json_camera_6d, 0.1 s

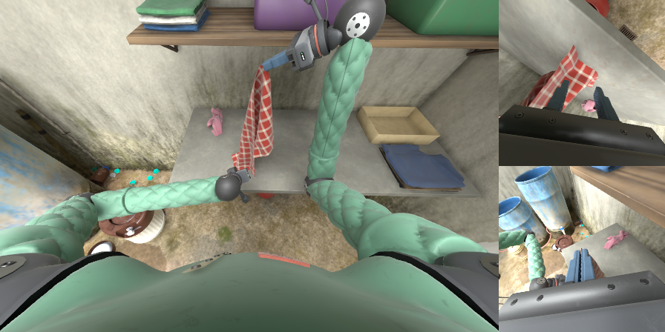R 52 -280 460, -80 5 60, 34 -78 53, 2. L -42 31 756, 15 -20 97, -92 33 21, 47. Base. Head 0 55. Camera 1571, 0 -57 -82
{"right": {"position": [0.052, -0.280, 0.460], "rotation": [-0.493, -0.627, -0.603, 0.343, -0.777, 0.527], "gripper": 0.002}, "left": {"position": [-0.042, 0.031, 0.756], "rotation": [0.362, 0.923, 0.132, -0.921, 0.331, 0.207], "gripper": 0.047}, "base": [0.000, 0.000, 0.000], "head": [0.000, 0.960]}

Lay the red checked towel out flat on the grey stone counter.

{"right": {"position": [0.052, -0.280, 0.459], "rotation": [-0.492, -0.627, -0.603, 0.344, -0.777, 0.527], "gripper": 0.002}, "left": {"position": [-0.021, 0.043, 0.767], "rotation": [0.255, 0.937, 0.240, -0.965, 0.233, 0.119], "gripper": 0.047}, "base": [0.000, 0.000, 0.000], "head": [0.003, 0.959]}
